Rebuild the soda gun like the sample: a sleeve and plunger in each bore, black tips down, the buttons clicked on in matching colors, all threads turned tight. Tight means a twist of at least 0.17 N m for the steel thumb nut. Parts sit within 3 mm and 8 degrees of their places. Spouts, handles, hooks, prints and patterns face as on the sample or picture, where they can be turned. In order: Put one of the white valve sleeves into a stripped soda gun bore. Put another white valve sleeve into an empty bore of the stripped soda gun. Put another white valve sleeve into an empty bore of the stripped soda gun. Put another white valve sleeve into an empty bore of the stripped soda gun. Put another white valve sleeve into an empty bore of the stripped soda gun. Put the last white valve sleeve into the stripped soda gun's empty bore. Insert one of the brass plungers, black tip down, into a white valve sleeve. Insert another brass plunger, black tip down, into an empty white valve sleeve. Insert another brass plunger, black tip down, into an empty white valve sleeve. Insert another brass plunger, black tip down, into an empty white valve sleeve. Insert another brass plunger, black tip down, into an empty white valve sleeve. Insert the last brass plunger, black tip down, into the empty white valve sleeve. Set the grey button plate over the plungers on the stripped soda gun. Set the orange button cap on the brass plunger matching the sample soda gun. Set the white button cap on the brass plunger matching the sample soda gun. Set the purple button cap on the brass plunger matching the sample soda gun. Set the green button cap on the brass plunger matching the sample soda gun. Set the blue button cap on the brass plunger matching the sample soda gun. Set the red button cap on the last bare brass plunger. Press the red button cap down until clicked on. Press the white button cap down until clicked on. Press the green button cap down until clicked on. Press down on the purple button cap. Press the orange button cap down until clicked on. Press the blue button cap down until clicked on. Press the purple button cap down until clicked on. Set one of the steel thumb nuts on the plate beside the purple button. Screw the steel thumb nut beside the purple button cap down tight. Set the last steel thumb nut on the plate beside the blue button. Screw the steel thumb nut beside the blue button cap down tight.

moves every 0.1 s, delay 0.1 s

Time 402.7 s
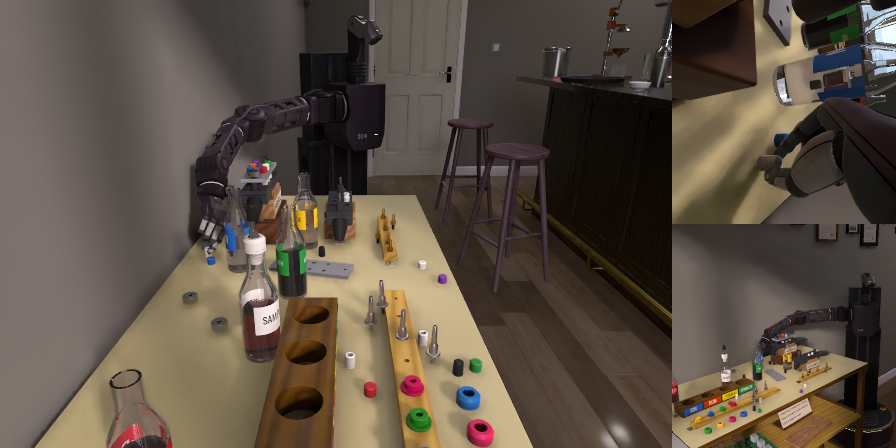C521 R423610497463588470563500422003t512528604i513549605m505537554r492534550l482533545e434553590

R501498502
R501493502
R501487501m500501499r499501499l500501499
R501479502
R502471502
R502459502
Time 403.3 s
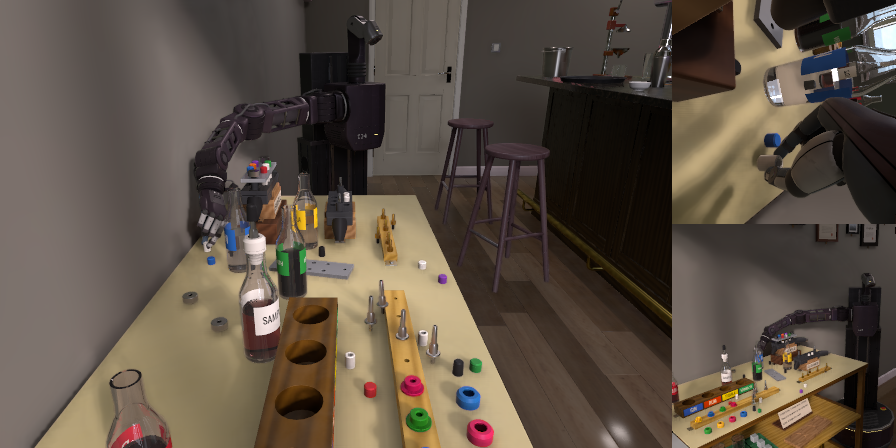C521 R423603497463588470563500422003t512528604i513549605m506537553r491535548l482535543e432550592

R501450501t502514496r500501499
R501445501
R503445502
R508446504500498501500e504482499
R516450507500496501500
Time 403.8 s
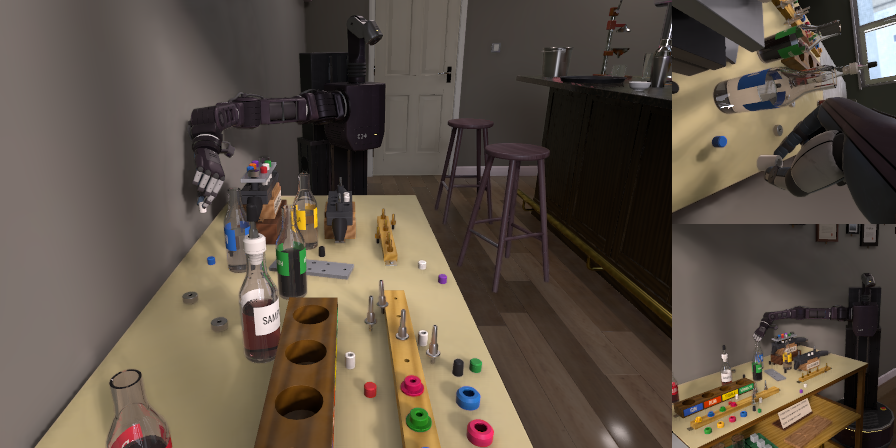C521 R424577498463588470563500422003t513528604i513549605m506538553r491535547l482535543e432543593

R527458512500496500500
R539469515500495500500
R546482518500494500500
R549490519500494500500
R551494520500494500500
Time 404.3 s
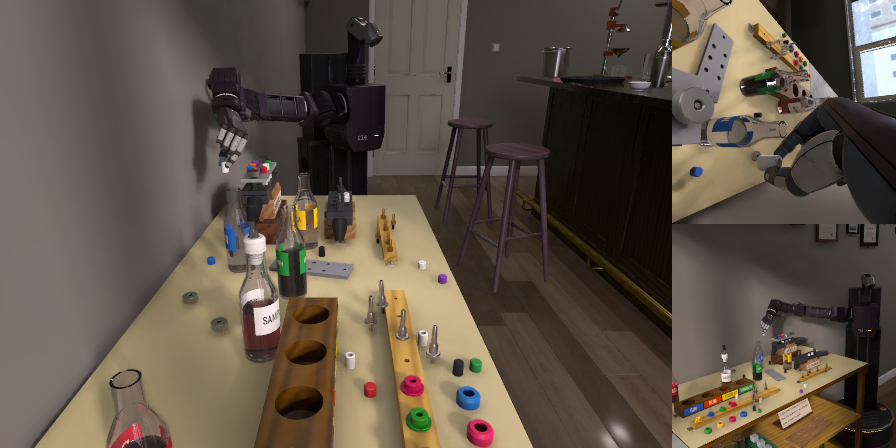C521 R442560504465588466570500429003t513528604i513549605m506538553r491535547l482535543e428542596

R551496519500494499500
R552496520500494499500
R551496520500494500500
R552496520501494500500e505490497
R551496519501494499500
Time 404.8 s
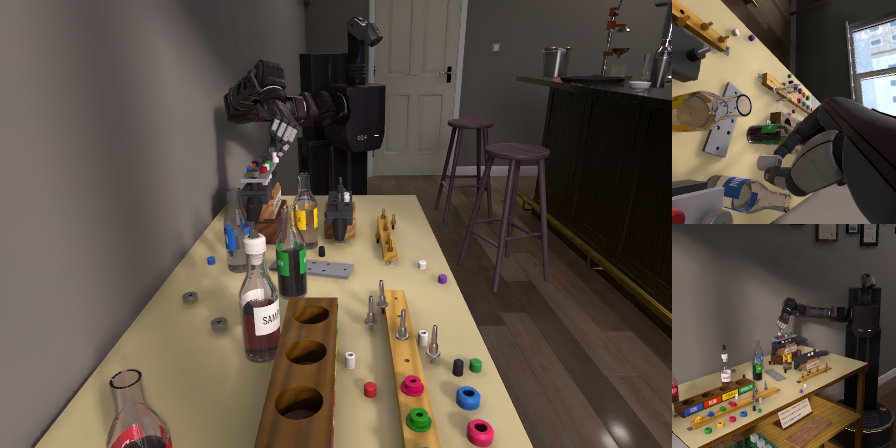C521 R468558514469587462577500436003t513528604i513549605m506538553r491535547l482535543e429540596

R551496519500494499500
R551498519500494500500
R549505519500494500500
R546515518501494500500
R534530513501495499500
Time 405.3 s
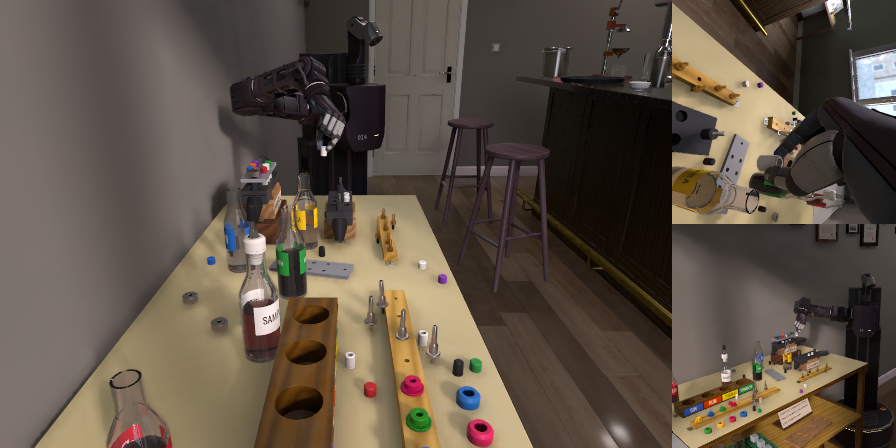C521 R495559524473587460583500445003t513528604i513549605m506538553r491535547l482535543e436535591

R522543509500497499500e501508497
R510551505e498511499
R504551502500499500500
R501541501
R500529501t503514496i502488496r500501500
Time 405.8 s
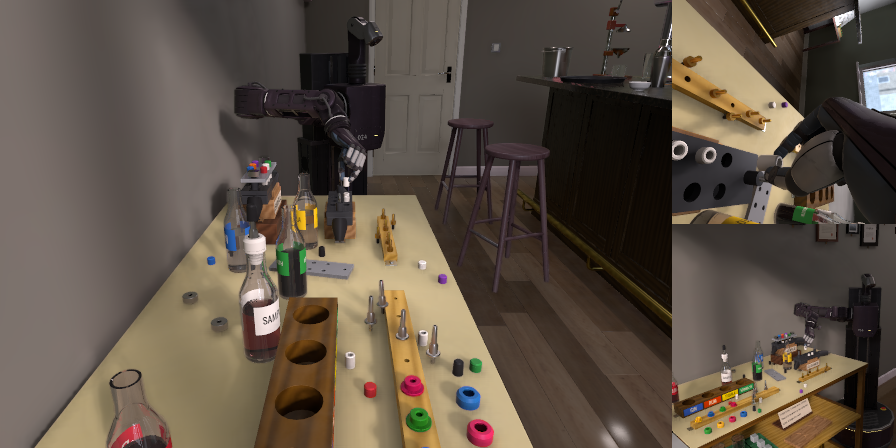C521 R503582527475588459586500448003t513528604i513549605m506538553r491535547l482535543e436540589

R500514501
hold
R500500501
hold
hold
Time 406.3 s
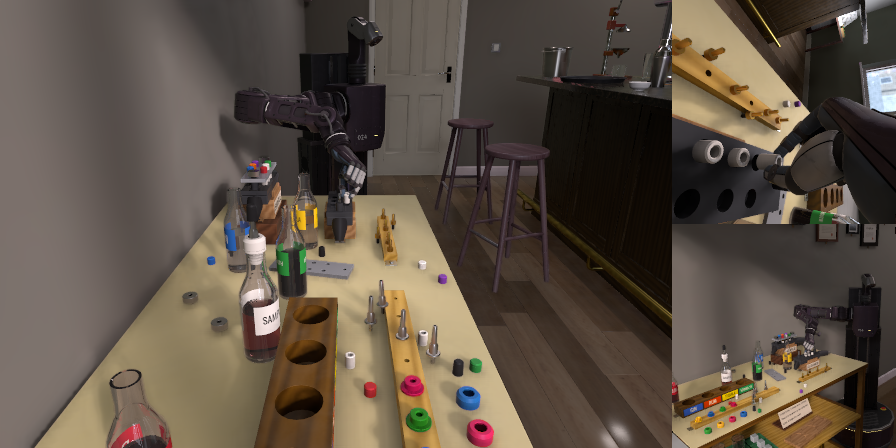C521 R503588527475588459586500448003t514528605i514550606m506538553r491536547l482535543e436541589

R501499501
hold
R500500500
R500500500
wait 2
R500500501499500499500t502520492i503480491
R500501501497500499500t503525488i505474487
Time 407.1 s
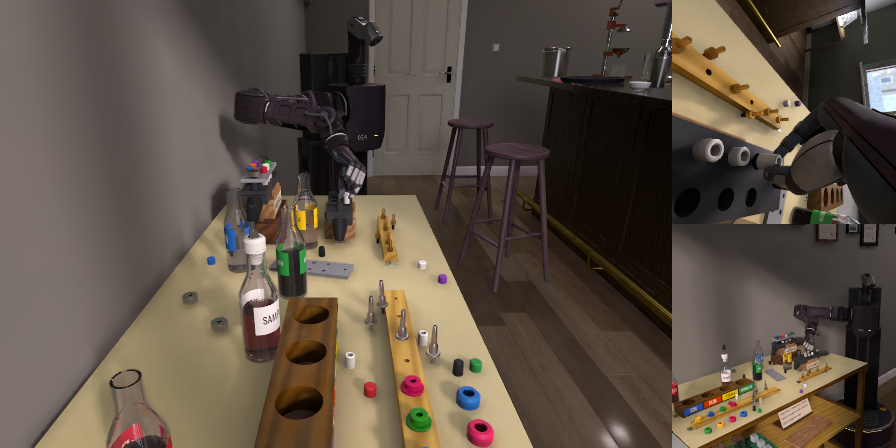C521 R503588527475588458586500448003t514529605i515550606m506538553r491536547l482535543e436542590

R500503501t503526488
R501505501t504526488i503473487
R501507501i505474487
R501508501
R500510501
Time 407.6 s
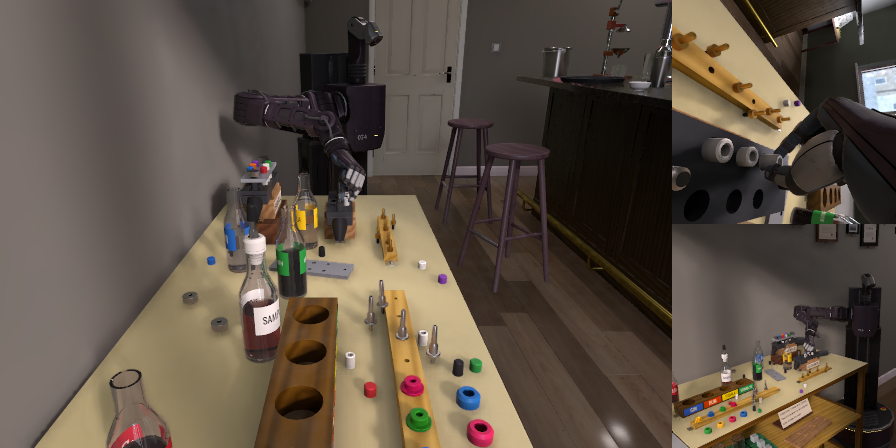C521 R503591527476587456586498448002t513529604i513550606m506537553r491536547l482535543e436543590

R500510501
R500507501
R500507500
hold
R500507500
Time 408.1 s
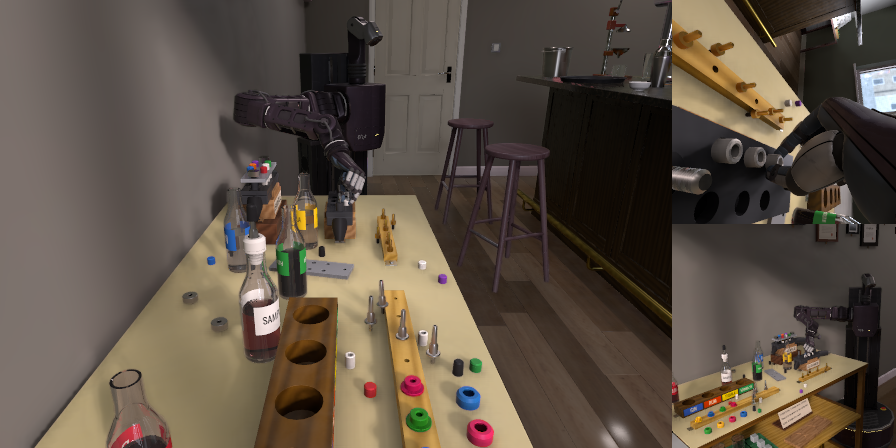C521 R503592527476586456586497448002t512529604i513550606m506537553r491536547l482535543e436543590

Rt504520492i504480491
R500503500t501507498i501493498
R501499501t500499500i500501500
R501498501t500497500i500503500
Rt500495500i499505500
Rt501494500i500506500m500501503r500498502l500500502
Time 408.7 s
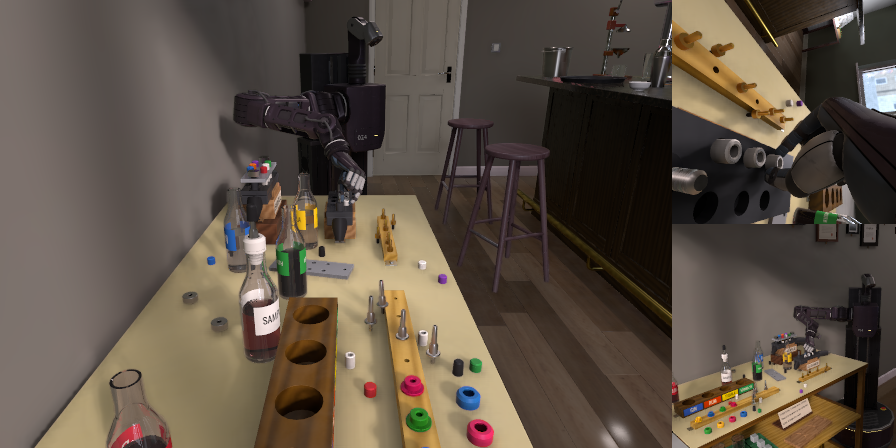C521 R503591527476587457586498448007t512526604i513553606m506537553r491536547l482535543e436543590

Rm500499503r500499503l500499503
Rt500498500i500502500m500499507r500498506l500498505
R500498500m500499505l500499503
R500493501i500499500m500501503r500500503l500500502
R501487500t500498500i500502500m500500502r500500502l501500501
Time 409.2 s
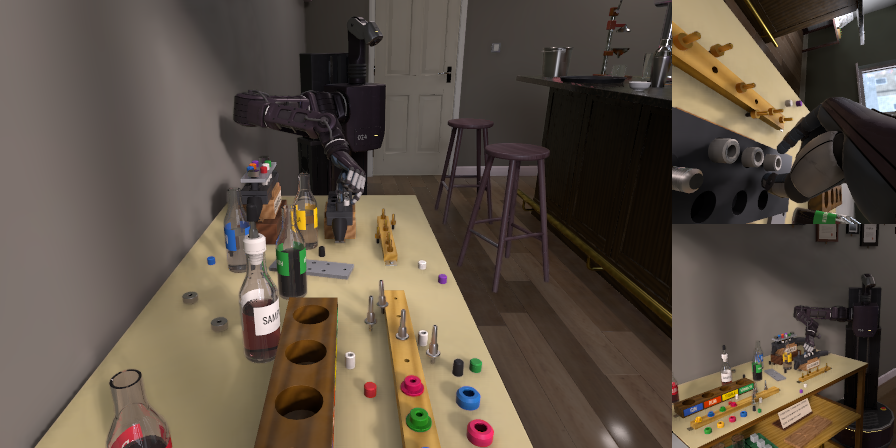C521 R503590527476587457586498448013t512521604i513558606m506537560r492534553l482533548e435543590

R503482498501499499500r500500502l501500501
R506482493503498499500m500500502l500500501
R514487481505498498500l500500501
R521494471506497498500l500500501
R524500467506497497500
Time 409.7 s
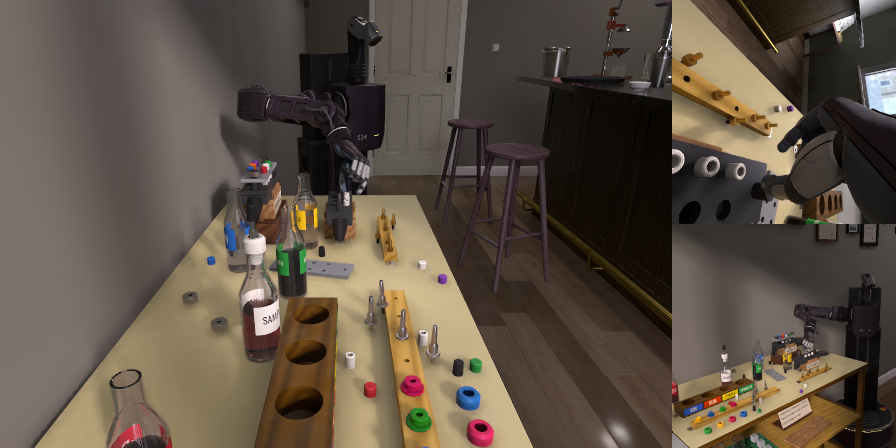C521 R508583520479590462587499451016t512520604i513560606m506537562r492534555l482533549e443539585

R523503468506497497500
R517504476504497498500
R511503485502498499500e519499492
R505501494e510498496
R502499499500500499500
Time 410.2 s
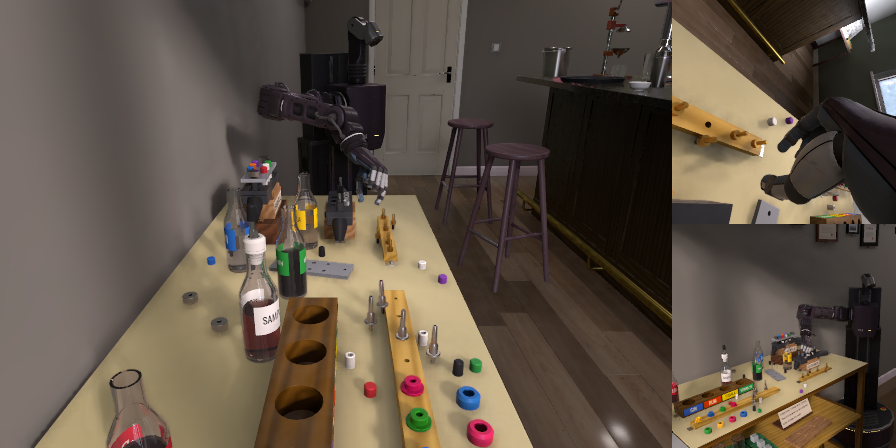C521 R516585508484593468589500455016t512520604i513560606m506537562r492534555l482533550e456537579

hold
hold
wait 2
R499499502
hold
hold
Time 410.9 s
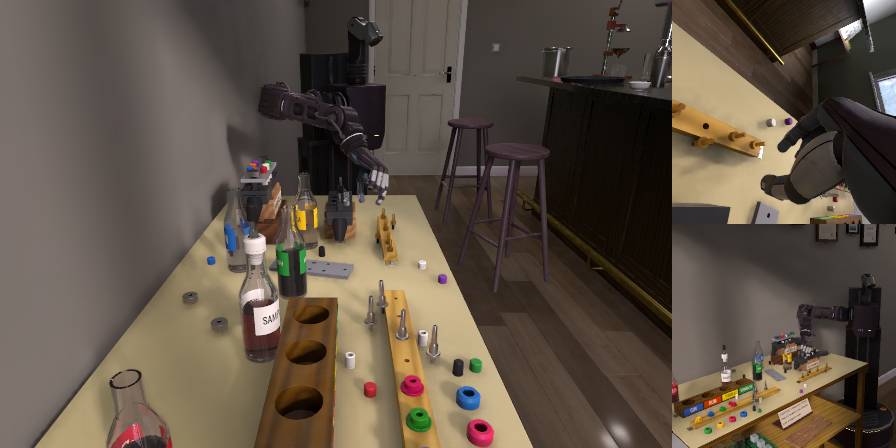C521 R516585509484593468589499455016t512520604i513560606m506537562r492534555l482533550e455537579

hold
B500501499
B503507496
B507516491
B512526485
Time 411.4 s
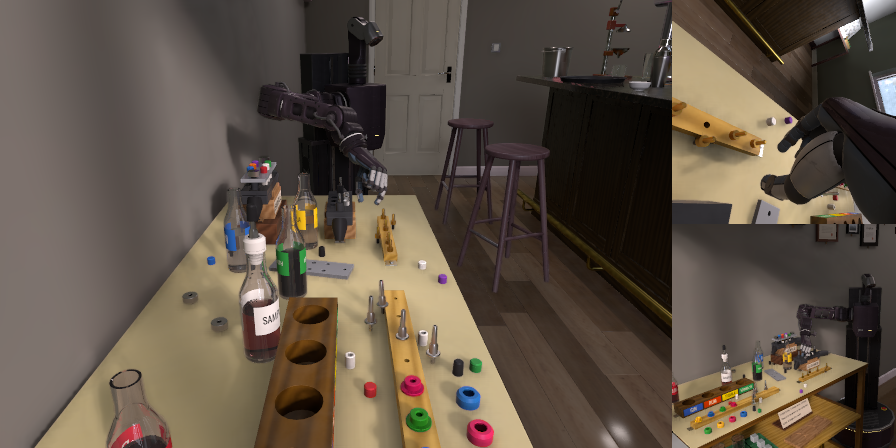C521 R516585509484594468588499453016t512520604i513560606m506537562r492534555l482533550e457537580

B516535480
R502500501 B520543476
B523550472
B525554469
B528558466
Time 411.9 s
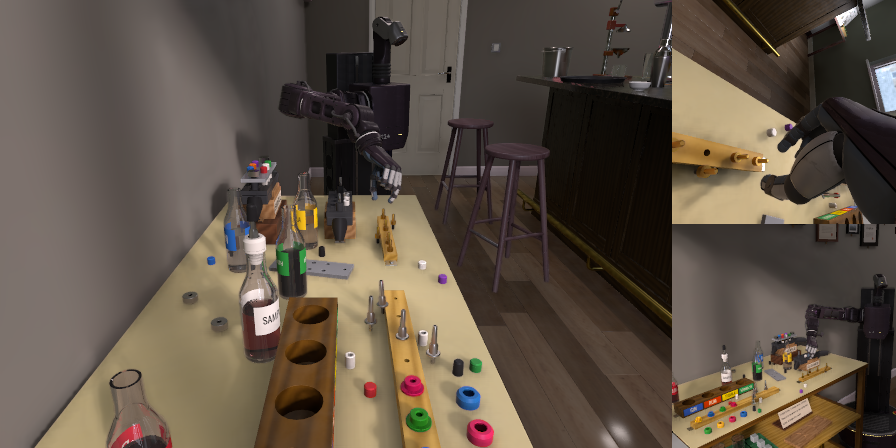C521 R526585513481593470584499445016t512520604i513560606m506537562r492534555l482533550e474537589

B529560465
B529560465
B527558467
B526556468
B523550471
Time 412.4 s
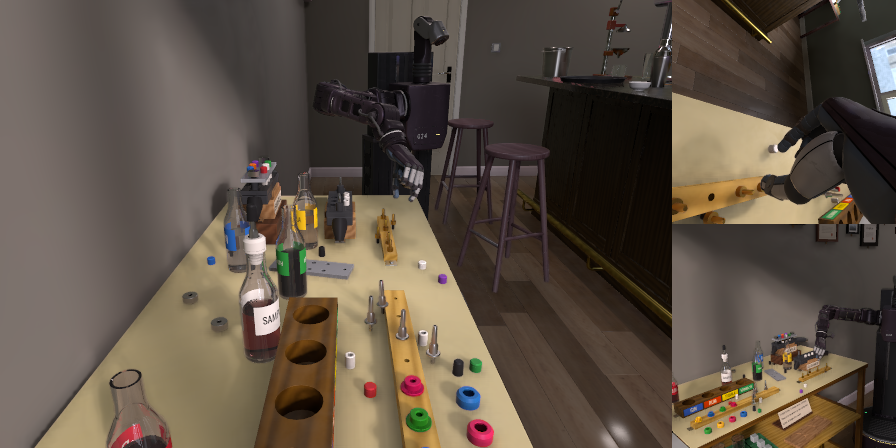C521 R539585515477593473576499435016t512520604i513560606m506537562r492534555l482533550e497537598

B521544474
B517536479
B513528484
B508519489
B504509494
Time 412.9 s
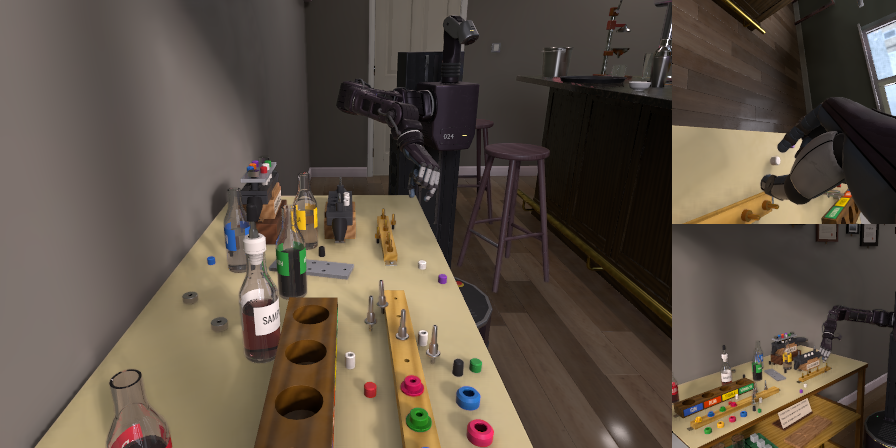C521 R546585516475593475571500429016t512520604i513560606m506537562r492534555l482533550e510537602

B503503498
B506502497
B512504494
B518507490
B524509487
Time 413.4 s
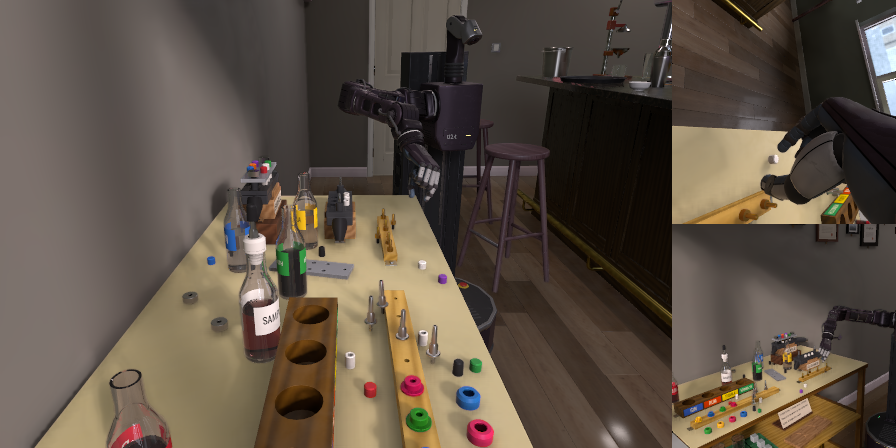C521 R546585513475593475569499428016t512520604i513560606m506537562r492534555l482533550e512537600

B530511484
B536513481
B540514479
B545516476
B549517474
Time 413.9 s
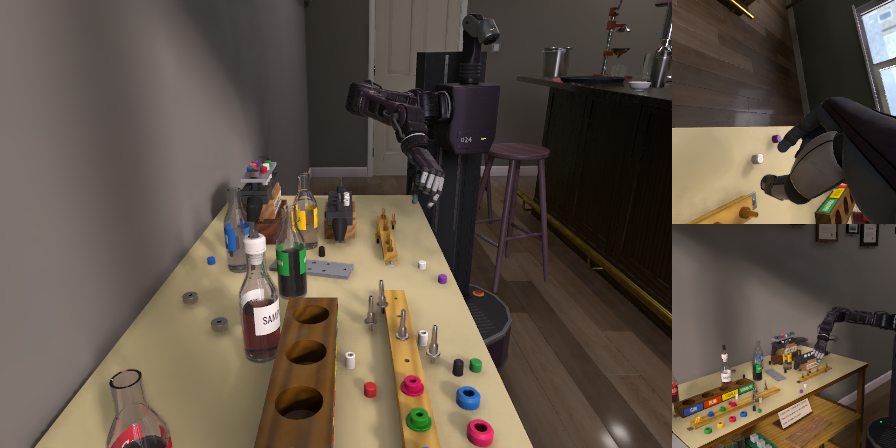C521 R545585500473593477564499423016t512520604i513560606m506537562r492534555l482533550e517537588

B554519471
B556519470
B560520468
B563522466
B564522465
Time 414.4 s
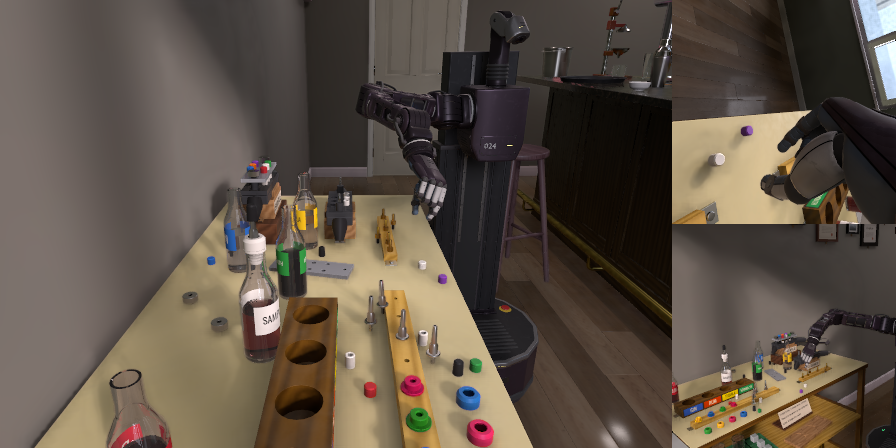C521 R541585479470593480554499416016t512520604i513560606m506537562r492534555l482533550e524537570

B566522465
B569523464
B568524464
B569524463
B569523463
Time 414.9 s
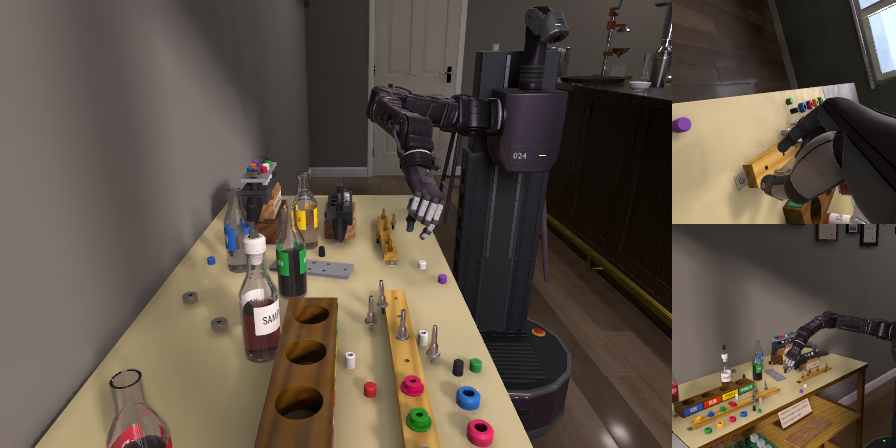C521 R534585454468593485542499409016t512520604i513560606m506537562r492534555l482533550e530537547

B567522464
B566522465
B565522465
B562522467
B559521468
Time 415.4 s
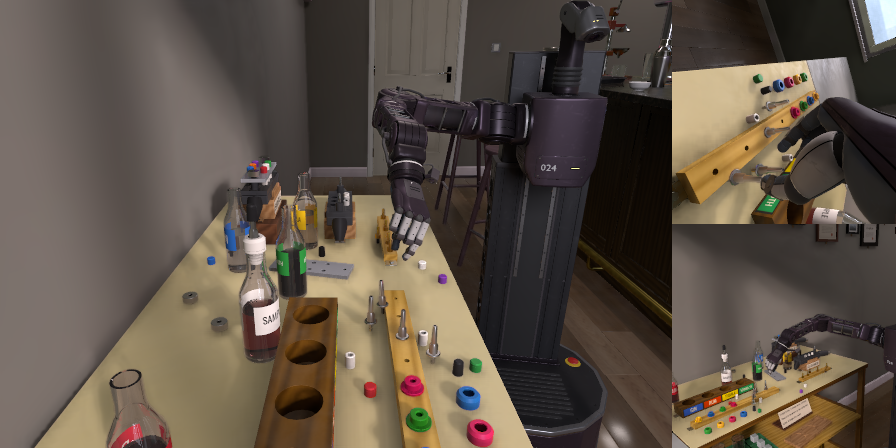C521 R523585432466593489529499404016t512520604i513560606m506537562r492534555l482533550e531537525

B555519471
B552518472
B548517474
B543515477
B539513480
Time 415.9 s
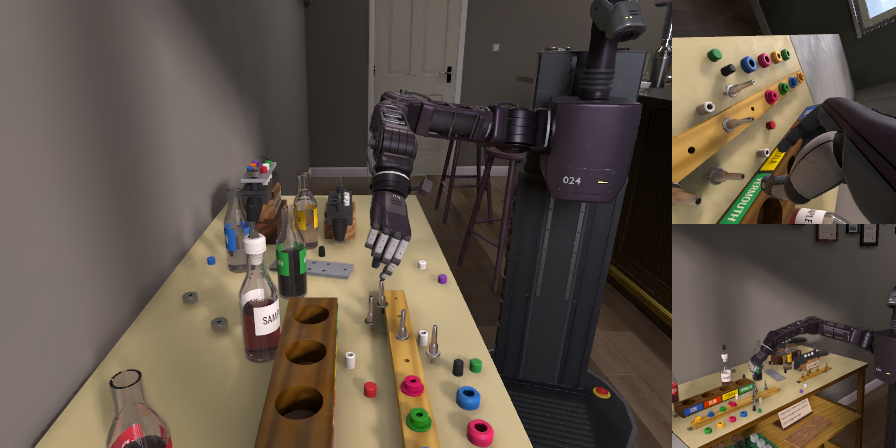C521 R513585416465593493519500402016t512520604i513560606m506537562r492534555l482533550e531537508

B534512482
B529511484
B523509487
B516506491
B511504494
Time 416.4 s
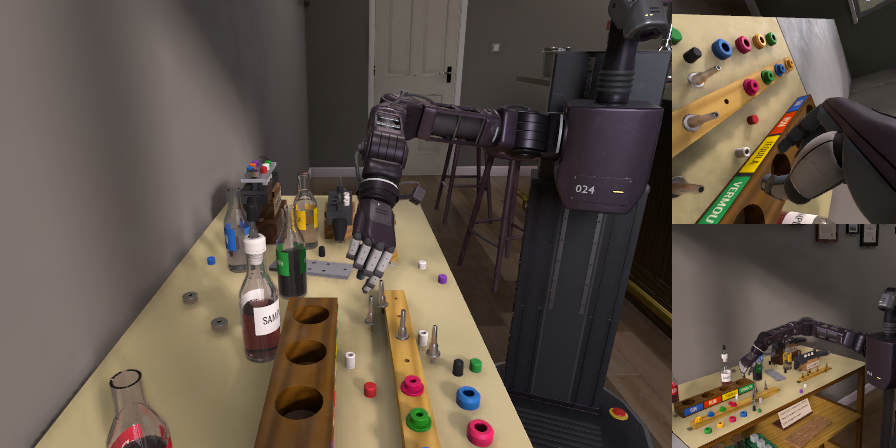C521 R507585408465593495514500401016t512520604i513560606m506537562r492534555l482533550e530537499

hold
hold
hold
hold
hold
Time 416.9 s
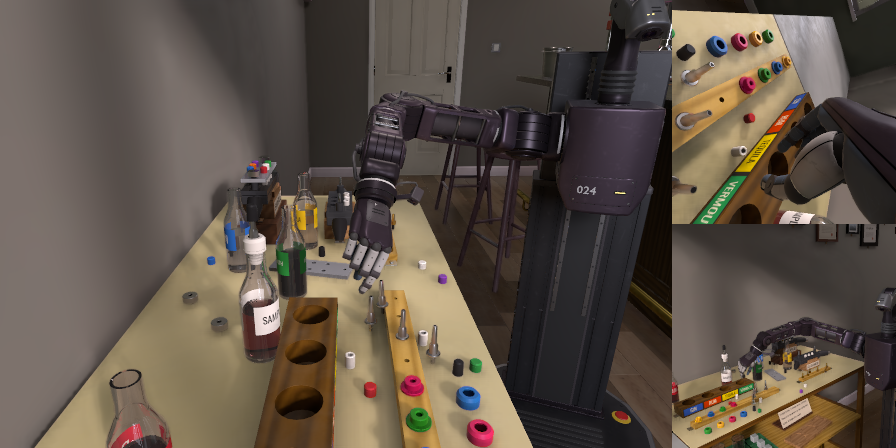C521 R507585408465593495513499401016t512520604i513560606m506537562r492534555l482533550e530537498

hold
hold
R496517487500499498500
R490535474501499497500
R489546471501499496500
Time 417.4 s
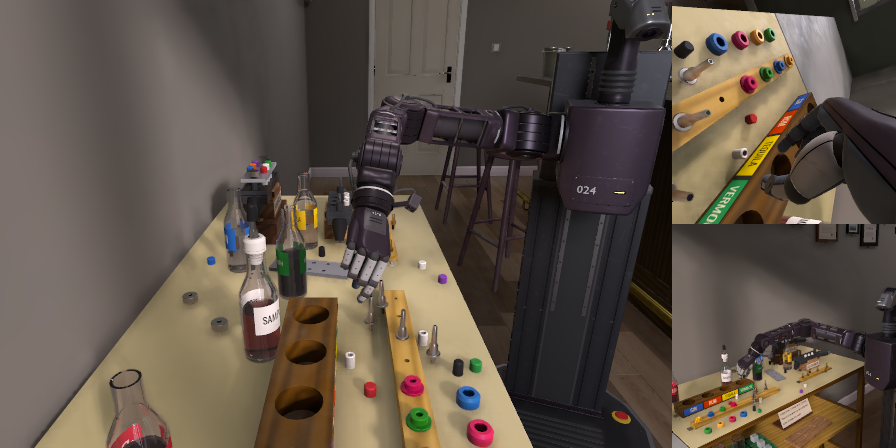C521 R505592403467594495514500401016t512520604i513560606m506537562r492534555l482533550e531541491

R493545478501499496500
R497530489500499498500
hold
hold
hold
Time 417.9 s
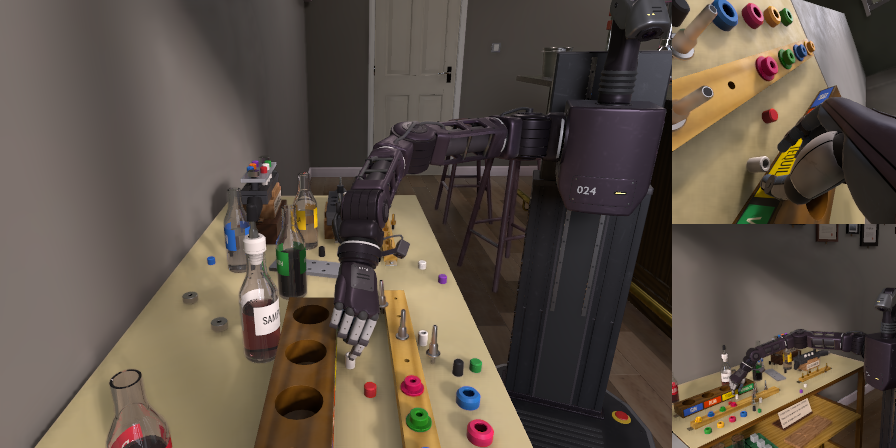C521 R502605397471596495516500401016t512520604i513560606m506537562r492534555l482533550e534550482

hold
hold
R501499500
R501498500
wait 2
R501499500
hold
R501502501
R502508501
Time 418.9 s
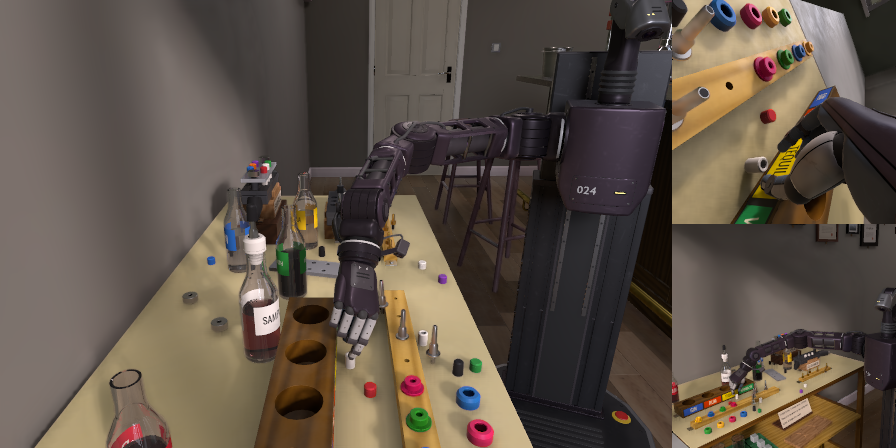C521 R502605396471596495516500401016t512520604i513560606m506537562r492534555l482533550e535550481

R502511501
R502509501
R501505501t500505500i500493500
R501502500
Rt500505500i500493499
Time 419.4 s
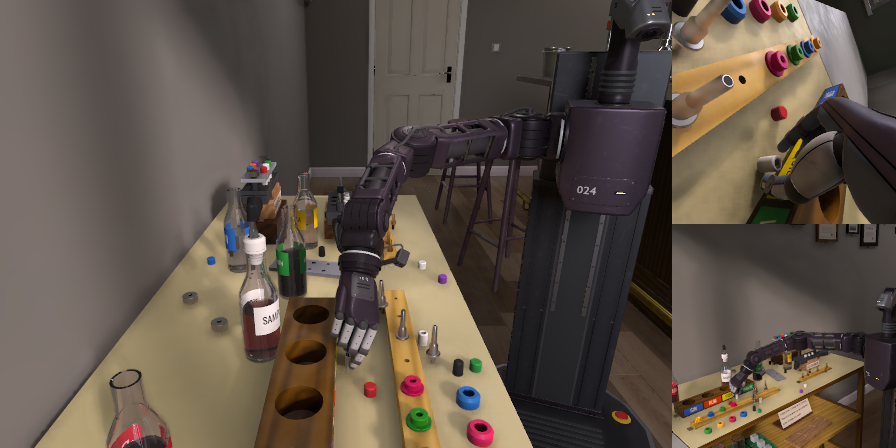C521 R502610397471596495516500401012t512522605i513556606m506537562r492534555l482533550e535552481

Rt501504500i501492499
Rt500504500i501494500
Rt500502500i500499500
Rt500505498i500496498
Rt501509497i501492496m500500498r500500498l500500498
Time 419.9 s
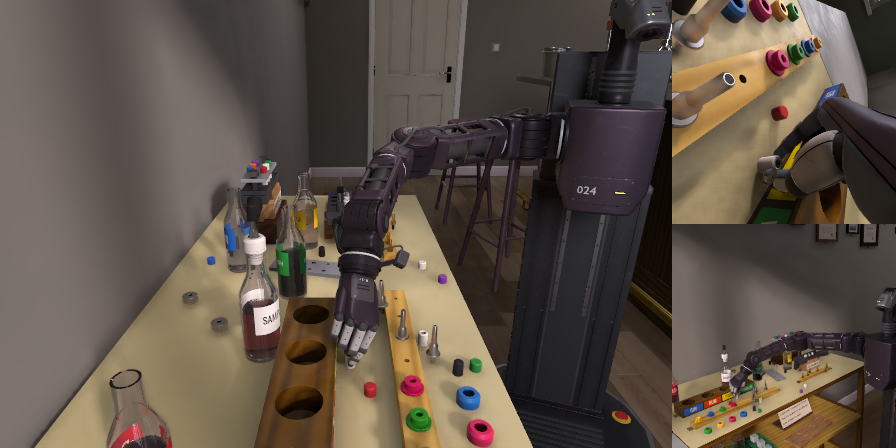C521 R502610396471596495516500401006t512525605i513550606m506537562r492534555l482533550e535552481

Rt501512496i502488495m500500497l501500498
Rr500500497
Rm500500497l501501498
Rr500500498l500500498
Rm500500497r500500498l500500498
hold
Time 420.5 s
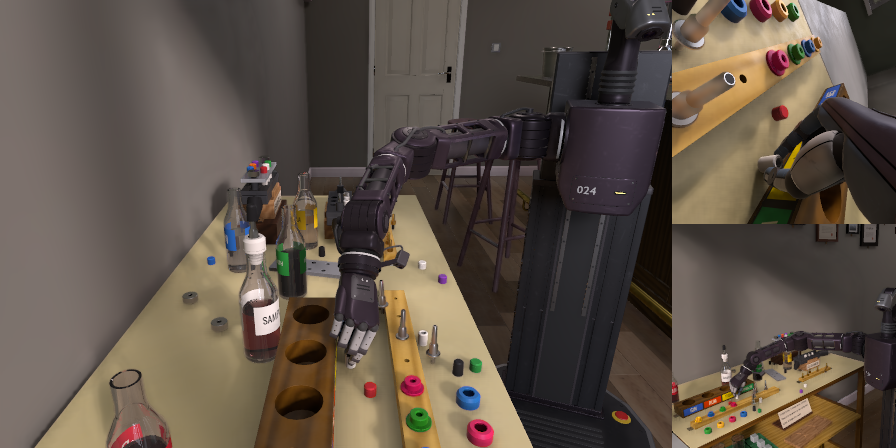C521 R502610396471596495516500401004t513527604i513549605m506537557r492534551l482533546e535553481

Rm500500498r500500498l500500498
Rm500500498r500500498
hold
R501496501m500500498r500501498l500501499
R501490501
R506484503
R513478507e495479514
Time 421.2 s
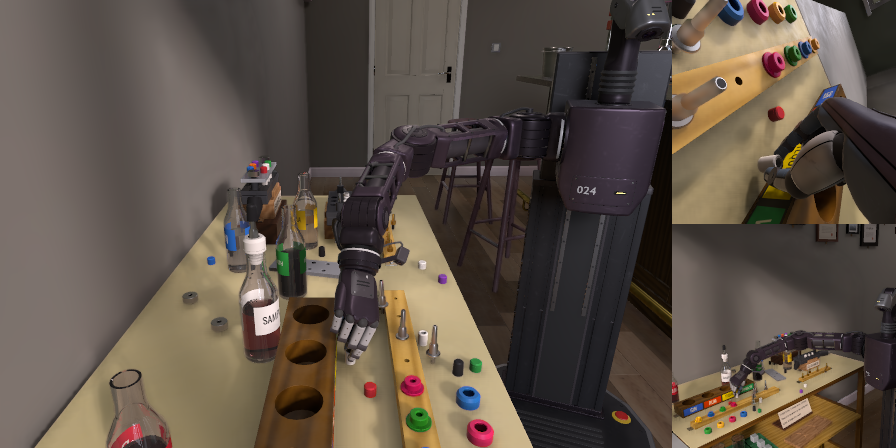C521 R503606397471596495516500401004t513527604i513549605m506537553r492535548l482534543e534550482

R521472513500499500500
R529463517m500501499r500501499l500501499
R533458520500499500500
R535456520
R535456520501498500500
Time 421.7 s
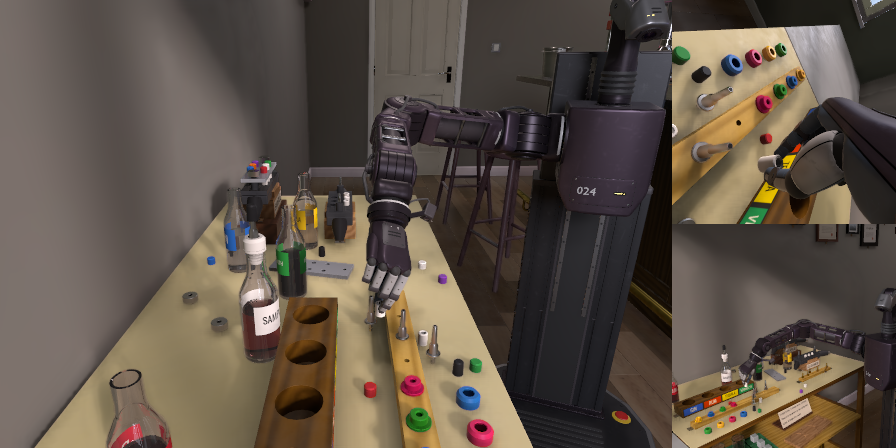C521 R517588405470595494517499401004t513527604i513549605m506538553r492535547l482535542e531537496

R535456520
R530461518
R523470513500499499500e501487512
R514482507
R507492503
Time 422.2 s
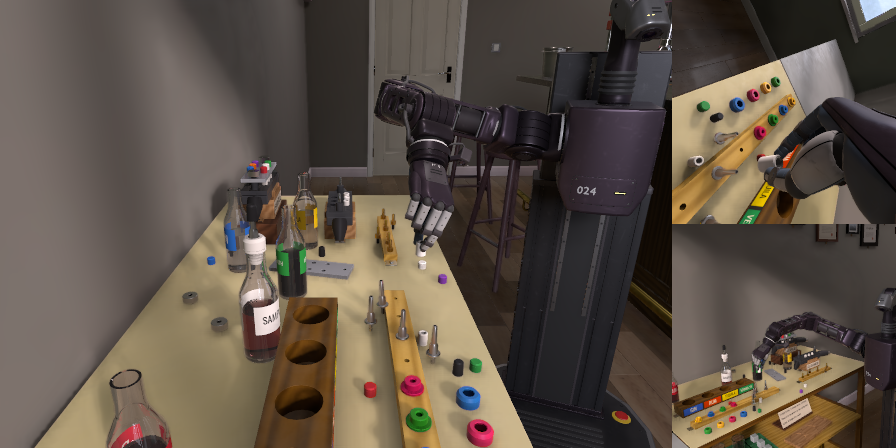C521 R530570413471595494519499402004t513527604i513549605m506538552r492535547l482535542e531530504

R503498501
hold
hold
B500500498
B500500491
B500500480
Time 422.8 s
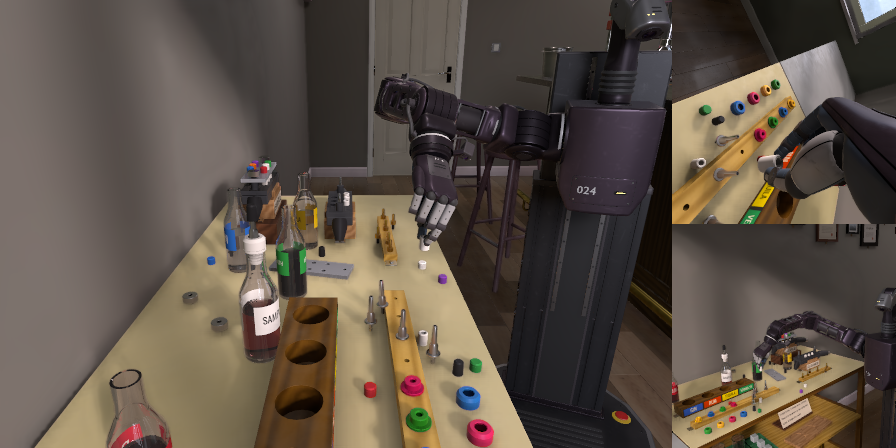C521 R530570414471596494518500402004t513527604i513549605m506538552r492535547l482535542e530530506

B501501469
B501501460
B501501451
B501501443
B501501437
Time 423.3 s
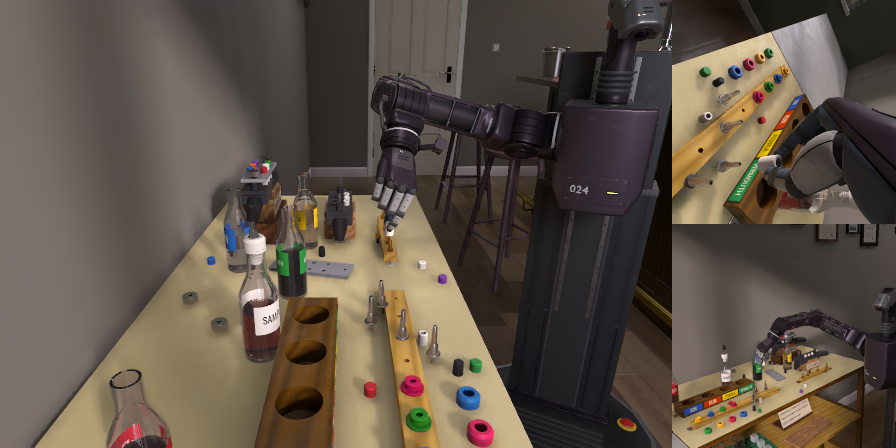C521 R515570434471596499502500400004t513527604i513549605m506538552r492535547l482535542e531530524

B501501431
B501502426
B501502422
B502502420
B502501421
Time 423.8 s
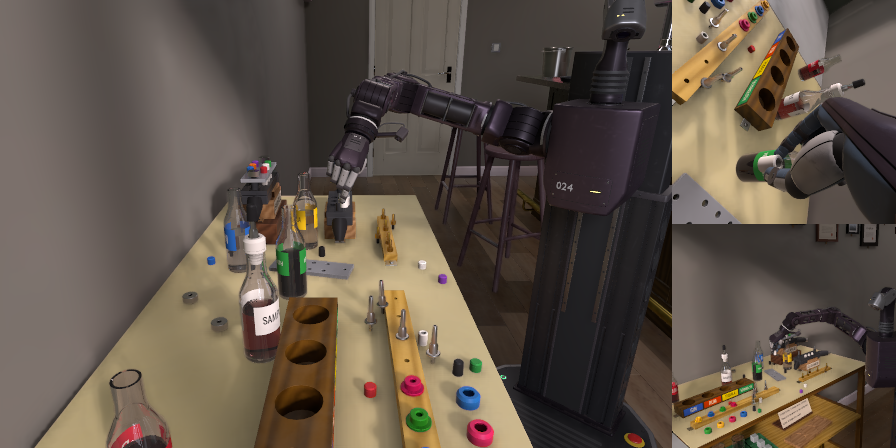C521 R498570474472596507474500403004t513527604i513549605m506538552r492535547l482535542e538530556

B502501423
B501501425
B501502427
B501502433
B501501441
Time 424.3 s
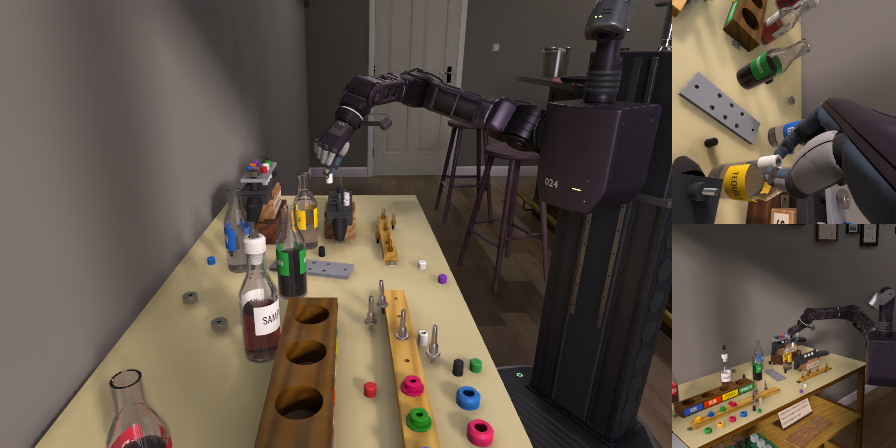C521 R493570517475596515448500414004t513527604i513549605m506538552r492535547l482535542e554530584

R500499499501500500500 B501501447
B501501455
B501501465
B501500475
R501500498 B500500486
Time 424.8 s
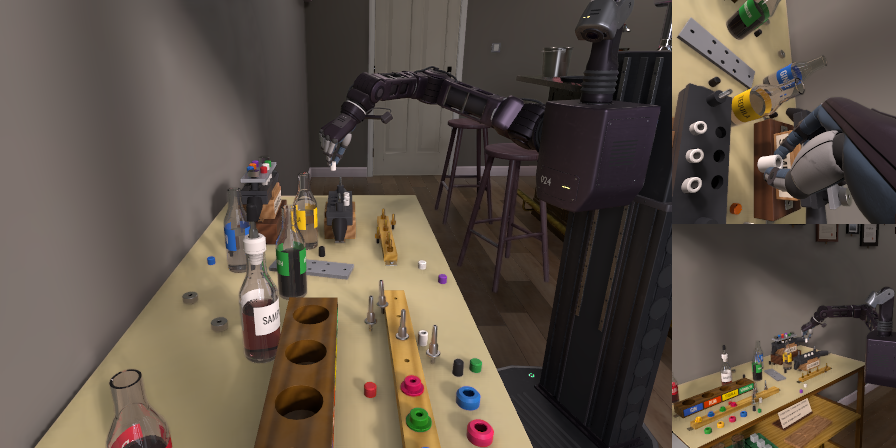C521 R495570540478596519435500424004t513527604i513549605m506538552r492535547l482535542e566529597

hold
hold
hold
hold
hold
R501516500
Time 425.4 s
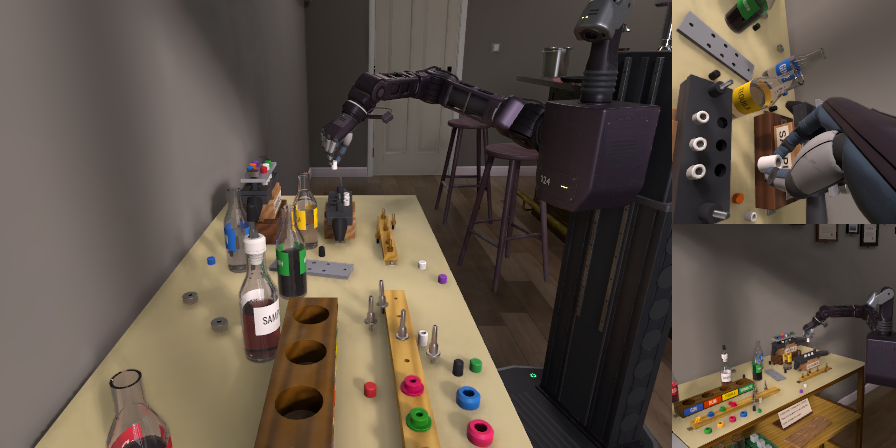C521 R495570541478596519435500424004t513527604i513549605m506538552r492535547l482535542e566529598

R501533501
R501541501
R501539501
R501523500
R501508499
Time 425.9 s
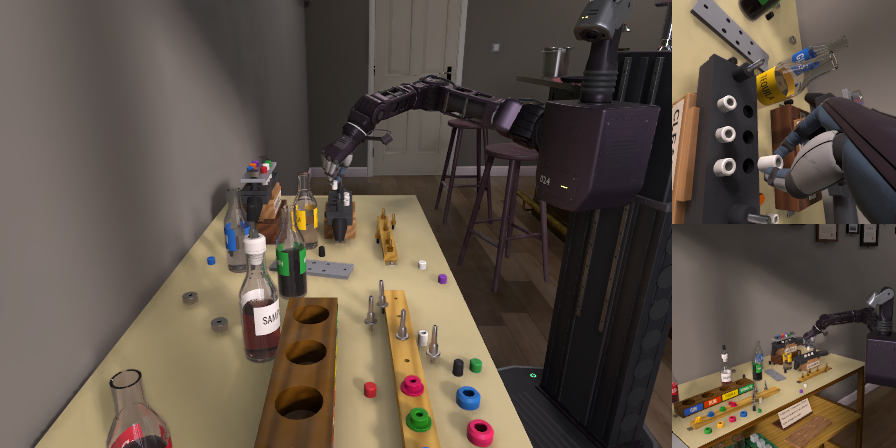C521 R495587542478596520435501424004t513527604i513549605m506538552r492535547l482535542e565536599

hold
hold
R501500499499500501500t501514495i502487495
R500501499499500502500t503522491i504479491m500499501l500500501
R500503499t503524490i504477489
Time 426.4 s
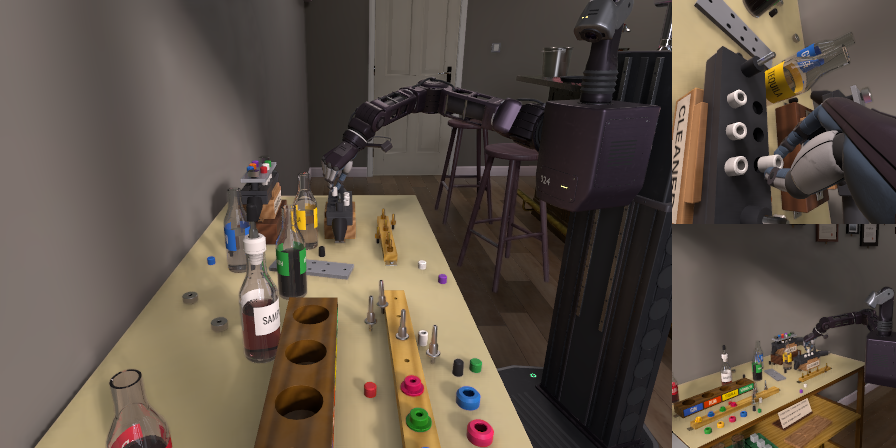C521 R495588542477595519435499424003t513528604i513549605m506538553r492535547l482535543e565537599

R501505499r499501500
R501507500t503524490i504476488
R501509500m500501499l500500499e500500500
R501510500
R501509499
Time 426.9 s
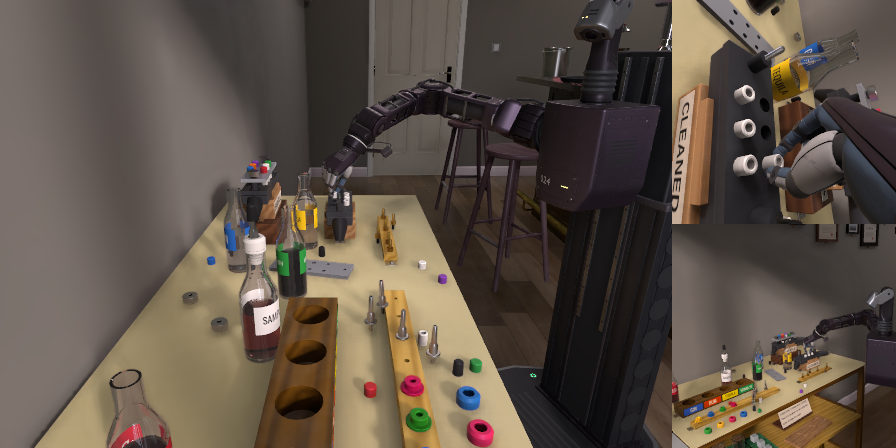C521 R495591542476595518435498424003t511528604i515549605m506538553r491536547l481535543e565537599

R501508500
hold
Rt506524490i504477489
hold
R500507500t505519493i503482492
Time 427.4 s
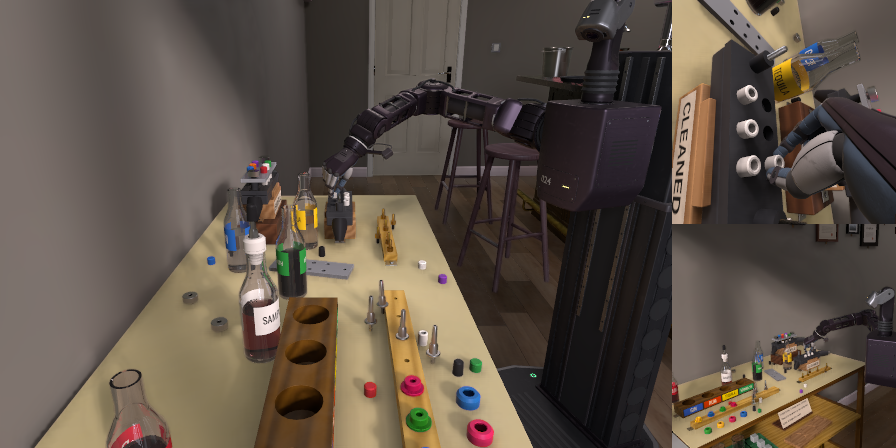C521 R495592542475595518435497424003t511528604i513549605m506538552r491536547l481535542e565538599

R500502500t501507498i501494498
R500498500t500499500i501501500
R500497500t500497500i501503500
Rt499495500i500504500
hold
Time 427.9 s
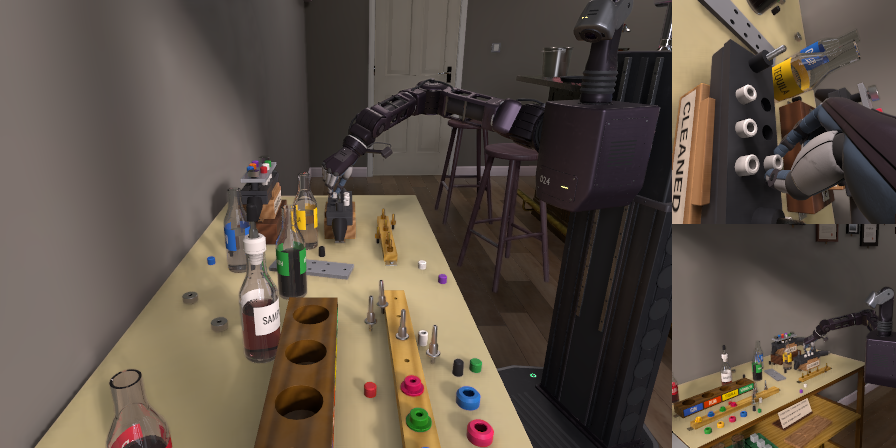C521 R495591542476595518435498424008t511524604i514552605m506538552r491536547l481535542e565537599

Rt500498500i499503500m500499502r500499501l500500501
R501499499t501499500m500499505r500500503l501498502
R501494499i499502500m499498506r500499504l500499503
R501488499t501497500i499504500m499499506l501498505
R501481499499503500500m500500504r501498504
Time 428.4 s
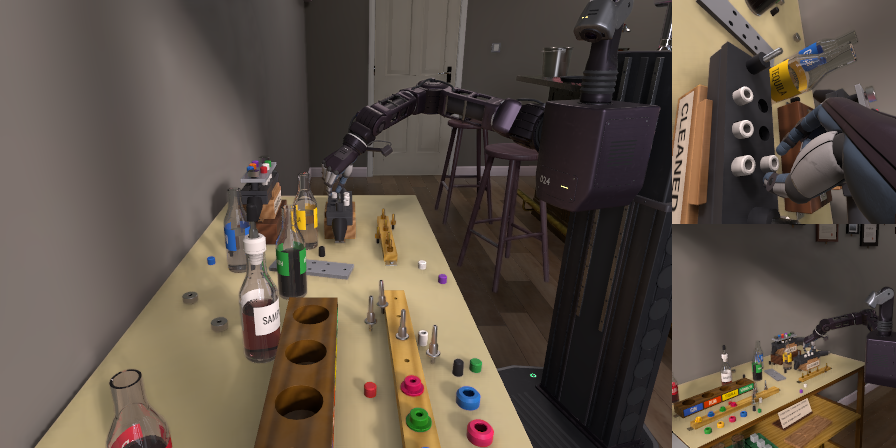C521 R495589542476595519435499424012t512522604i513557605m505536559r491535551l481534546e565536599

R499477500498506500500m500501503r500499504l500500503
R494477504497510499500i500501500m500500502r500499503l500500501
R489480509496515498500l500500501
R484492514495518498500m500500501r500500501
R480504516495519498500l501500501e495498494
